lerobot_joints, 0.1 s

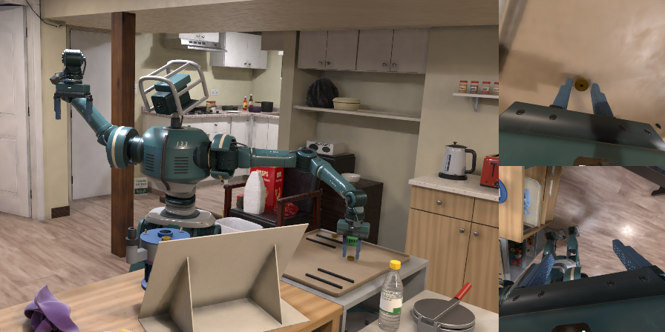R joints 0 134 40 98 -36 111 -144, 297 -292 467, 0 0 -100, 0 -100 0, 110. L joints 84 109 -105 70 -81 71 -48, 171 731 29, 1 0 -100, -11 -99 0, 35. Torso joints 411. Base. Camera 1947 684 652, -97 -19 -18, -20 98 5
{"right_j1.pos": -0.5, "right_j2.pos": 134.3, "right_j3.pos": 40.4, "right_j4.pos": 97.6, "right_j5.pos": -36.2, "right_j6.pos": 111.2, "right_j7.pos": -144.4, "right_grip.pos": 100, "left_j1.pos": 84.5, "left_j2.pos": 109.0, "left_j3.pos": -105.3, "left_j4.pos": 69.5, "left_j5.pos": -80.6, "left_j6.pos": 71.3, "left_j7.pos": -47.8, "left_grip.pos": 32, "t1.pos": 411.0, "forward.pos": 0.0, "left.pos": 0.0, "turn_left.pos": 0.0}

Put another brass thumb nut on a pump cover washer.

{"right_j1.pos": -0.5, "right_j2.pos": 134.3, "right_j3.pos": 40.4, "right_j4.pos": 97.6, "right_j5.pos": -36.2, "right_j6.pos": 111.2, "right_j7.pos": -144.4, "right_grip.pos": 100, "left_j1.pos": 84.4, "left_j2.pos": 108.6, "left_j3.pos": -106.5, "left_j4.pos": 69.1, "left_j5.pos": -79.9, "left_j6.pos": 70.1, "left_j7.pos": -48.0, "left_grip.pos": 32, "t1.pos": 411.0, "forward.pos": 0.0, "left.pos": 0.0, "turn_left.pos": 0.0}
